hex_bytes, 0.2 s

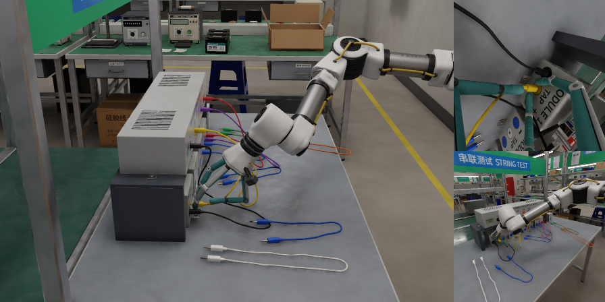R -69 643 1136, -61 79 6, -79 -61 8, 25, tips 0 -16 168, 18 10 200, -18 9 199. Base. Camera 1460, 0 40 92, 100 0 0

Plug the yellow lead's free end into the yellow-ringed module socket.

8017947C58338507B7DBC800800800800800800800800800800800800
